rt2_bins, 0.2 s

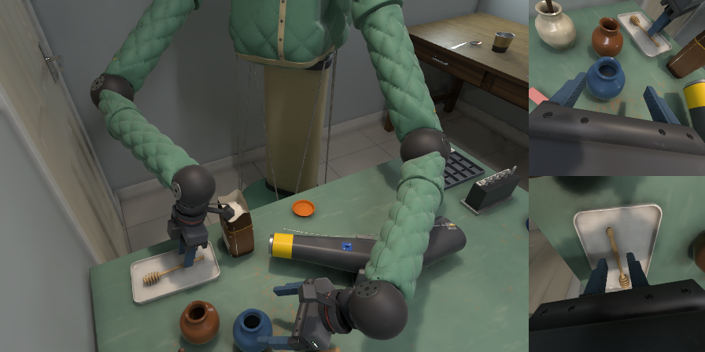R 826 63 42, 21 -16 -97, 61 79 0, 32. L 903 320 87, 8 -82 -57, -99 -10 1, 94. Camera 1201 445 719, -69 -31 -65, -40 92 -2

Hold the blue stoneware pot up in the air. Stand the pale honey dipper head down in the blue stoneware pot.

0 129 126 121 128 129 128 188 139 116 113 128 128 128 37
